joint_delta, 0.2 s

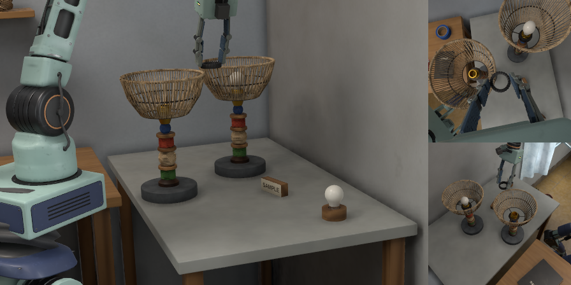R joints 0 20 -25 80 30 79 -87, 558 -70 1122, 20 31 -93, 85 -52 1, 53. Torso joints 296. Base. Camera -962 -1171 1350, 79 57 -24, 58 -81 -4

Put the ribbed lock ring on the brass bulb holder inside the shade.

R469450524563476498467490 B500500500
